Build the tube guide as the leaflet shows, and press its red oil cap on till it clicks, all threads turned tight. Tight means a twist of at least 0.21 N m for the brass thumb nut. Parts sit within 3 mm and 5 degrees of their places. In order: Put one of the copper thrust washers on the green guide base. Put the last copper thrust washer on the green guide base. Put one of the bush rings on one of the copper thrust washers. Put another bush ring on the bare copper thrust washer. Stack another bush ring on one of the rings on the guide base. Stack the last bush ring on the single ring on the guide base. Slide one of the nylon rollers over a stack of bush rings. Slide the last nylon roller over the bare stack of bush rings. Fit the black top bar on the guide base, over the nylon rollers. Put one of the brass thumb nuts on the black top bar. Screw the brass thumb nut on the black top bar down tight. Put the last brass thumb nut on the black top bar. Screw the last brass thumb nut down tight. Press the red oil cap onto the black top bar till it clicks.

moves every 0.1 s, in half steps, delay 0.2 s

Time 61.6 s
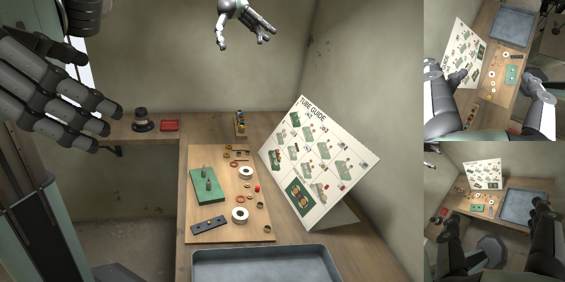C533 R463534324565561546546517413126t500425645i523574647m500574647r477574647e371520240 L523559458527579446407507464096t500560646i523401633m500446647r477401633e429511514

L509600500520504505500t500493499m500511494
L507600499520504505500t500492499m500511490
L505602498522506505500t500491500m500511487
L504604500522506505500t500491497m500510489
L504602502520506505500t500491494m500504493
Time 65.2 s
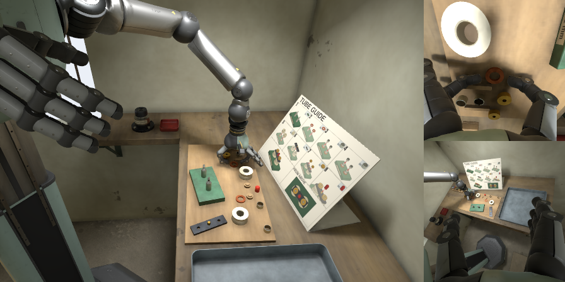C533 R463534324565561546546517413126t500425645i523574647m500574647r477574647e371520240 L525673463500600500400500492043t500531629i523398629m500471631r477398629e476551490

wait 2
L498498499
L498500499
L498502499
L498504499
L498498499
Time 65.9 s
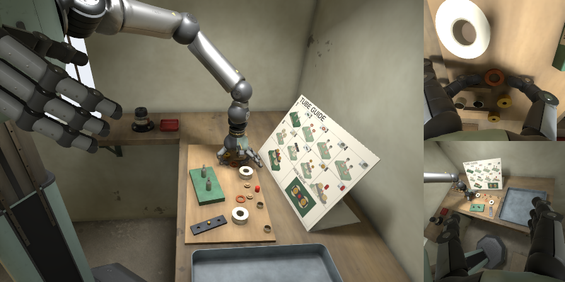C533 R463534324565561546546517413126t500425645i523574647m500574647r477574647e371520240 L525673463500600500400500492043t500531629i523398629m500471630r477398629e476551490

hold
L498498499
hold
hold
hold
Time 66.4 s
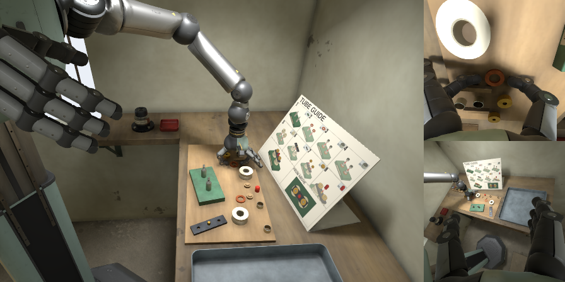C533 R463534324565561546546517413126t500425645i523574647m500574647r477574647e371520240 L525673463500600500400500492043t500531629i523398629m500471630r477398629e476552490

Lt500495500m500503500
Lt500494500m500505500
Lt500494500
Lm500505500
Lt500497500m500505500
Lm500505500
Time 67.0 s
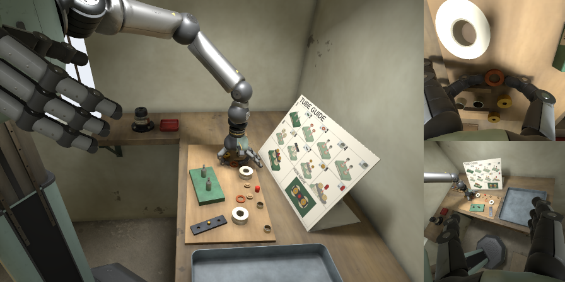C533 R463534324565561546546517413126t500425645i523574647m500574647r477574647e371520240 L525673463500600500400500492033t500526629i523398629m500475630r477398629e476552490

Lt500497500m500505500
Lt500501499m500502499
Lt500499498i500503503m500504498r500503503
Li500506505r500506505
Lt500496498m500505498
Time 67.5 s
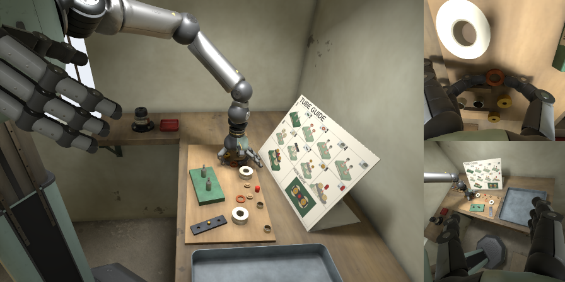C533 R463534324565561546546517413126t500425645i523574647m500574647r477574647e371520240 L525673463500600500400500492029t500526629i523398629m500479630r477398629e476551490

Li500506505m500504499r500506505
Li500506505r500506505
L497500501i500506504r500506504
Lt500497500i500502502r500502502
hold
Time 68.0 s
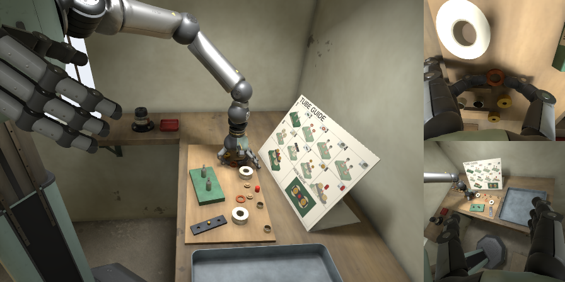C533 R463534324565561546546517413126t500425645i523574647m500574647r477574647e371520240 L525673463500600500400500492028t500525628i523407637m500480630r477407637e476551490

Li500501500r500501501
Li500501500m500505499r500501500
Lr500499499
Li500502501r500499499
L497496501t500497499i500503502r500502501
L497488501
L498470499
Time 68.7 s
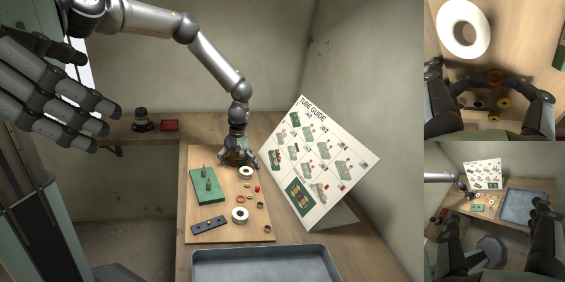C533 R463534324565561546546517413126t500425645i523574647m500574647r477574647e371520240 L525673463500600500400500492027t500525629i523409638m500480630r477407637e476551490

L498446499t500495498i500503502m500507497r500504503
L493426497502498501500i500505503r500506503
L484412491502496501500t500494498i500506503m500508497r500506504
L469418477500494500500i500506503
L447440458500492500500i500506503r500505503
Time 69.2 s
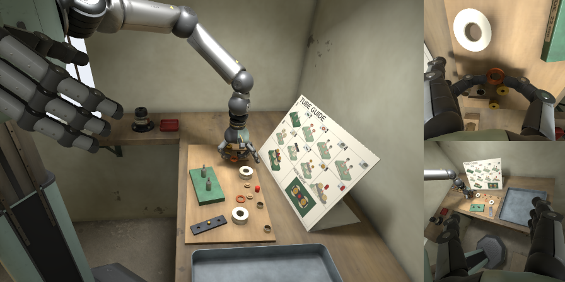C533 R463534324565561546546517413126t500425645i523574647m500574647r477574647e371520240 L524660463500600500400500491027t500525629i523414641m500480630r477414641e473543495

L431466444500492500500i500505502m500509496r500503502
L423486438499492502500
L421498437499492502500
L421502437500494500500
L432504447500496500500
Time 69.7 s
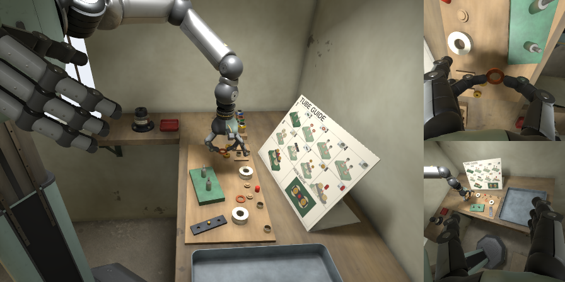C533 R463534324565561546546517413126t500425645i523574647m500574647r477574647e371520240 L509649450500600500401500484027t500524629i523422644m500480631r477418644e470539498

L451510462499496502500
L469512477
L484506491
hold
hold
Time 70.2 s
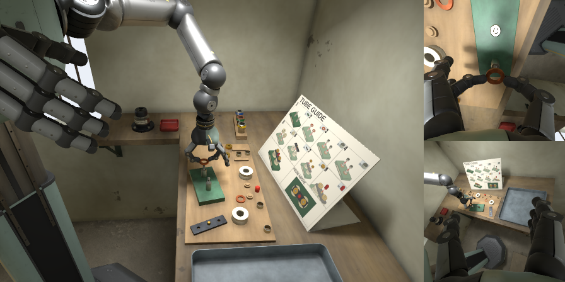C533 R463534324565561546546517413126t500425645i523574647m500574647r477574647e371520240 L496652439500600500402500480026t500524629i523422644m500480631r477418644e471542497

L500498500
L501500498503500499500
L503504499507500499500
L504512500507500499500
L502524501
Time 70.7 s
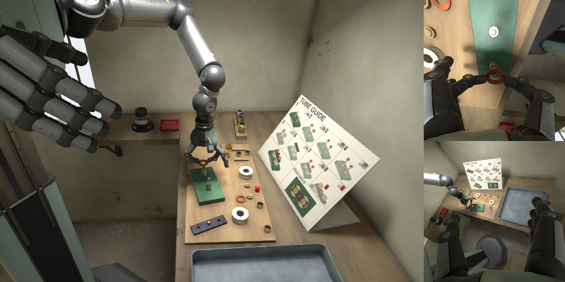C533 R463534324565561546546517413126t500425645i523574647m500574647r477574647e371520240 L496652439500600502402500480026t500524629i523422644m500480631r477418644e472543496

L497528501
L496524500
L497516501
L498510499
L498510499
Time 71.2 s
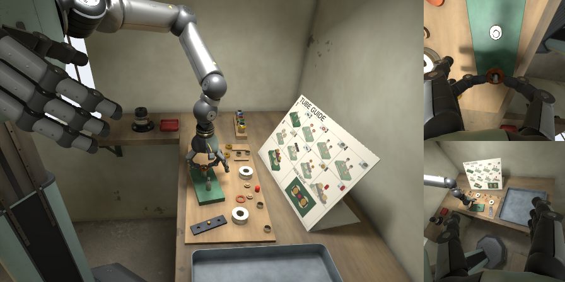C533 R463534324565561546546517413126t500425645i523574647m500574647r477574647e371520240 L496659439500600504402501480026t500524629i523422644m500480631r477418644e473547494

L498514499
L497520501
L497526501
L497528501e507512490
L498522499e509508489
